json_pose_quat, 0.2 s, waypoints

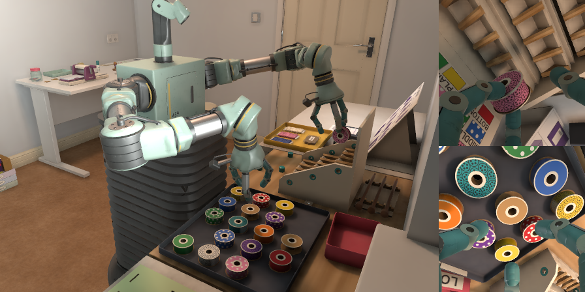R 465 -154 112, -2 28 -96, -34 90 26, 56, tips 0 -36 146, 32 18 147, -31 18 146. L 588 201 210, 37 2 -93, -93 -2 -37, 46, tips 0 53 147, 15 -8 147, -21 -10 150. Base. Camera 862 -910 594, -51 77 -39, 83 55 1
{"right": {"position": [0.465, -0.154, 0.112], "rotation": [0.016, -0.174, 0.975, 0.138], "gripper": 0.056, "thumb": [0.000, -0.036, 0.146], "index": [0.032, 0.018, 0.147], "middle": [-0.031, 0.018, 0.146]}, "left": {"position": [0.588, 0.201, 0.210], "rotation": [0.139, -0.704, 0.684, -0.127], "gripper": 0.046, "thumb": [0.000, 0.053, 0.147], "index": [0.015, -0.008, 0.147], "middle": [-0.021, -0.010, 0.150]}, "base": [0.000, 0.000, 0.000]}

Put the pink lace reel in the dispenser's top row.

{"right": {"position": [0.463, -0.188, 0.084], "rotation": [0.006, -0.184, 0.981, 0.052], "gripper": 0.057, "index": [0.031, 0.018, 0.147]}, "left": {"position": [0.616, 0.234, 0.199], "rotation": [0.189, -0.693, 0.691, -0.080], "gripper": 0.031, "index": [0.008, -0.007, 0.145], "middle": [-0.015, -0.010, 0.148]}}
